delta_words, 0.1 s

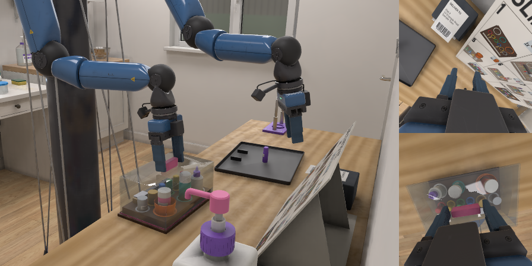R -65 386 961, 12 99 -7, -51 0 -86, 74. L 264 302 974, 21 98 2, 5 1 -100, 37. Base. Camera 517, 1 30 95, 100 -4 0

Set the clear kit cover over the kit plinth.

R left 1 up 5 open 20 L right 0 B500500500
